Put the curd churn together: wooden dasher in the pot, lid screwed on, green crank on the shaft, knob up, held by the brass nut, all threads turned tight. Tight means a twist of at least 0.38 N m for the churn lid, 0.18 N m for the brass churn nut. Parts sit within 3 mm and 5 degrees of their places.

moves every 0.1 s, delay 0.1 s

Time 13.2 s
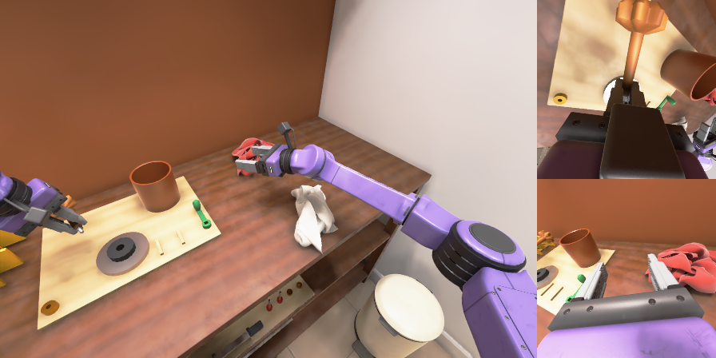C540 R481598391416526548550500586072e582582300 L388605335519593532553463576016e365583240

L523462532499484465500
L522461532497485465500
L522461532496487465500
L521461532494487465500
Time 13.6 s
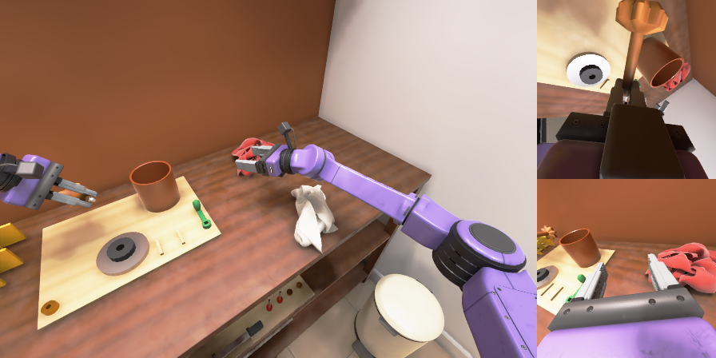C540 R481598391416526548550500586072e582582300 L396593345545581537523449583016e365574245

L521461532493489465500
L521461532491490464500
L521461532490491464500
L521462533488492464500
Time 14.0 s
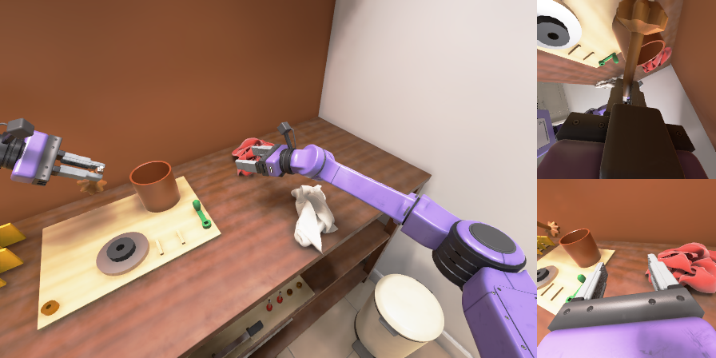C540 R481598391416526548550500586072e582582300 L402581355568563538494453588016e367564252

L521467534487494464500
L522473537486496464500
L523481539485498465500
L523487540485499466500
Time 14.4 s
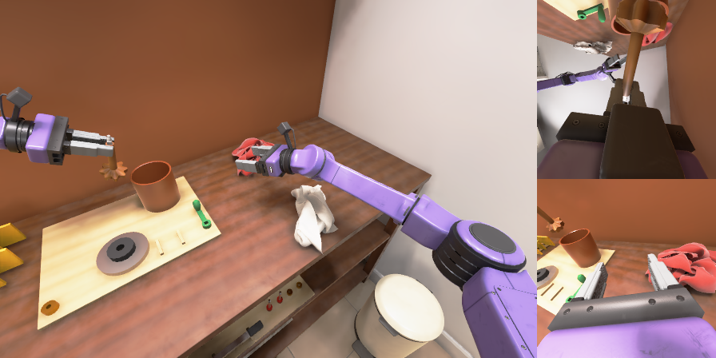C540 R481598391416526548550500586072e582582301 L409571365585539536473472592016e372557262

L520493534487500472500
L515496526490500479500
L509498515495500487500
hold
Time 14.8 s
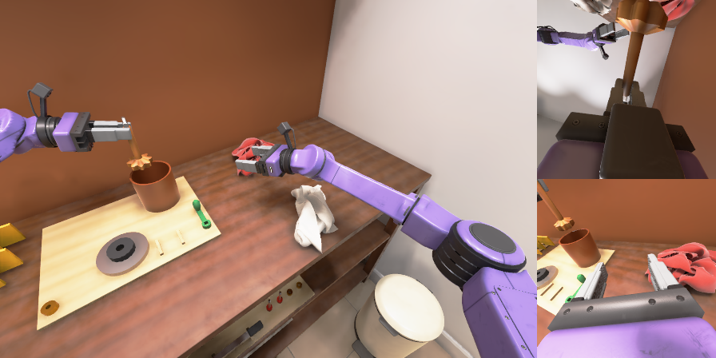C540 R481598391416526548550501586072e582582300 L415567376593515533468496595016e379558275

hold
hold
hold
L500505499
L500511499499500501500
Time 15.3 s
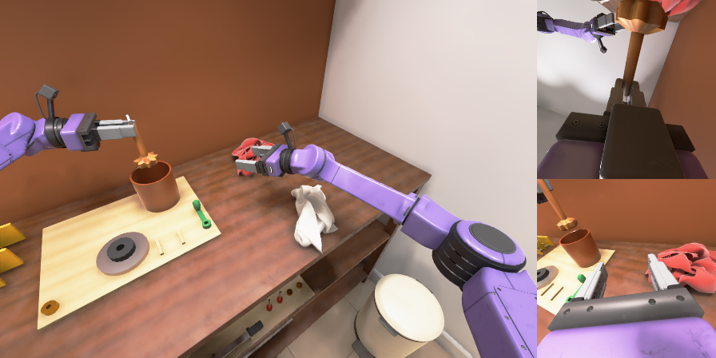C540 R481598391416526548550500586072e582582300 L416567378594510533467500594016e380559278

L500525499
L499538499
L499552499
L499560499
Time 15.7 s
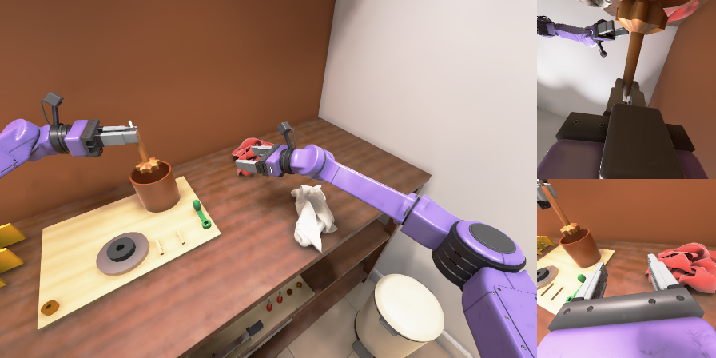C540 R481598391416526548550500587072e582582301 L416573378594511533467500594016e379560278

L500560499
L501554500
L501541500
L501529500
